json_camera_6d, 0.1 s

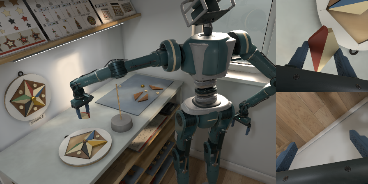R 763 279 1591, 6 88 48, -52 -38 76, 110. L -335 139 1315, 8 88 47, -62 41 -67, 53. Base. Camera 1700, -8 -87 -48
{"right": {"position": [0.763, 0.279, 1.591], "rotation": [-0.853, 0.293, -0.431, -0.518, -0.384, 0.764], "gripper": 0.110}, "left": {"position": [-0.335, 0.139, 1.315], "rotation": [0.781, 0.240, -0.577, -0.620, 0.411, -0.669], "gripper": 0.053}, "base": [0.000, 0.000, 0.000]}

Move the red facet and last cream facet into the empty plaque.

{"right": {"position": [0.763, 0.279, 1.591], "rotation": [-0.853, 0.294, -0.431, -0.519, -0.385, 0.764], "gripper": 0.110}, "left": {"position": [-0.335, 0.139, 1.315], "rotation": [0.781, 0.240, -0.576, -0.620, 0.411, -0.668], "gripper": 0.047}, "base": [-0.006, 0.005, 0.012]}
